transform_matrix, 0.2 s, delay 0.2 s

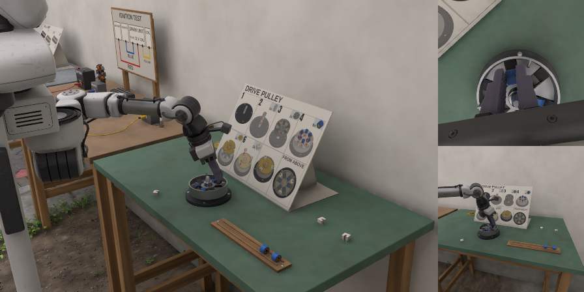R 689 63 67, 34 -15 -93, -38 -92 1, 14. Base. Camera 104 -1110 676, 42 83 -37, 89 -46 -4
matrix: 0.858 -0.382 0.343 0.689 -0.352 -0.924 -0.148 0.063 0.374 0.006 -0.927 0.067; gripper: 0.014
base: 0.000 0.000 0.000

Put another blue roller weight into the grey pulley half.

matrix: 0.858 -0.381 0.343 0.689 -0.352 -0.924 -0.148 0.063 0.374 0.006 -0.927 0.049; gripper: 0.012
